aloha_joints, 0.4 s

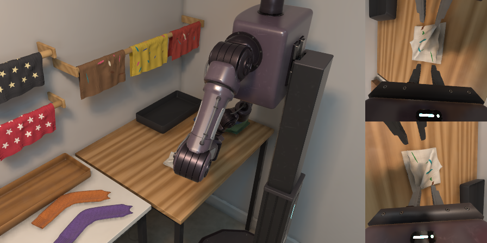R joints 20 38 -101 104 34 -54 -16, 300 -51 876, 53 15 -84, 85 -12 51, 26. L joints -2 43 -75 108 28 -43 -36, 296 74 882, 52 -22 -82, -85 0 -53, 26. Torso joints 943. Base. Camera -287 1061 1822, 44 -72 -54, -84 -53 3
[-0.027, 0.746, -1.314, 1.882, 0.492, -0.742, -0.634, 0.24, 0.356, 0.656, -1.757, 1.811, 0.602, -0.948, -0.283, 0.24, 0.943, 0.000, 0.000, 0.000]

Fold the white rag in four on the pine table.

[-0.020, 0.827, -1.213, 1.933, 0.257, -0.770, -0.476, 0.24, 0.268, 0.606, -1.527, 1.802, 0.386, -1.089, -0.110, 0.24, 0.943, 0.000, 0.000, 0.001]
